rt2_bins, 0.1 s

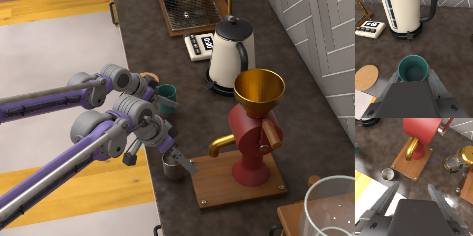R 423 -270 211, 40 -21 -89, -36 -93 7, 80. L 712 -29 66, 64 -30 -71, -43 -90 0, 56. Camera -265 -761 1204, 57 41 -71, 55 -83 -4

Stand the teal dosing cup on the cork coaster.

0 133 141 116 126 120 122 0 138 145 128 128 128 128 105
